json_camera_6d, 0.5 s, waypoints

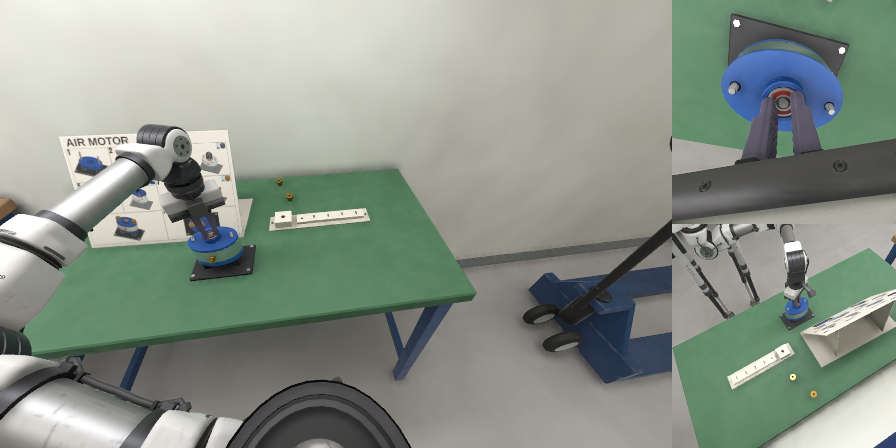R -310 18 594, 0 73 69, 82 -39 41, 14. Camera 546, 0 -73 -68
{"arm": {"position": [-0.310, 0.018, 0.594], "rotation": [-0.567, -0.566, 0.598, 0.823, -0.388, 0.414], "gripper": 0.014}}

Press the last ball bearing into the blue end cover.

{"arm": {"position": [-0.311, 0.027, 0.603], "rotation": [-0.567, -0.562, 0.602, 0.824, -0.384, 0.417], "gripper": 0.014}}
